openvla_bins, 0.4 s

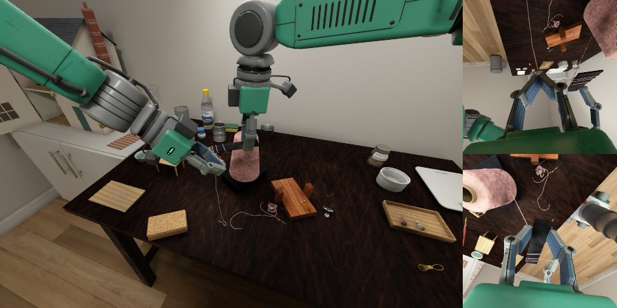R 37 -29 429, -3 81 59, 6 59 -80, 27. L -26 30 391, 74 52 44, -6 -59 80, 0. Base. Camera 515, 0 -80 -60

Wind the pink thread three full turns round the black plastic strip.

128 128 128 128 128 128 39 129 127 127 129 127 128 0 128 128 128
